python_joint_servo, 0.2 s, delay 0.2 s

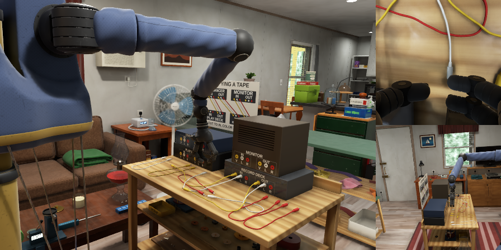R joints 92 29 -120 92 -70 -5 76, 786 -227 868, 1 -18 -98, 22 96 -17, 22, tips 0 -23 159, 15 21 160, -15 22 160. Torso joints 823. Base. Camera -414 -1041 1319, 77 61 -18, 62 -78 3
arm.servo_j([1.602, 0.500, -2.093, 1.605, -1.220, -0.088, 1.328])
arm.gripper.move(0.022)
arm.move_thumb(0.000, -0.023, 0.159)
arm.move_index(0.015, 0.021, 0.160)
arm.move_middle(-0.015, 0.022, 0.160)
torso.move(0.823)
base.move(0.000, 0.000, 0.000)

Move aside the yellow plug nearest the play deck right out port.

arm.servo_j([1.528, 0.493, -1.996, 1.567, -1.102, -0.050, 1.342])
arm.move_thumb(0.000, -0.023, 0.158)
